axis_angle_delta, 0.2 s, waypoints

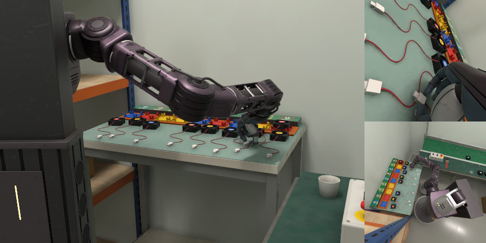R 191 -560 5, 13 -13 -98, 85 52 4, 9, tips 15 24 91, 15 55 92, 5 36 62, -8 34 55, -18 33 50. Base. Camera -962 -442 379, 97 7 -25, 6 -100 -3

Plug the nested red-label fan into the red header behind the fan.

position: 0.2 -0.1 -0.3; gripper: 1.0; thumb: 0.0 0.0 0.0; index: 0.1 0.0 0.0; middle: 0.0 0.0 0.0; ring: 0.0 0.0 0.0; little: 0.0 0.0 0.0
base: 0.0 0.0 0.0
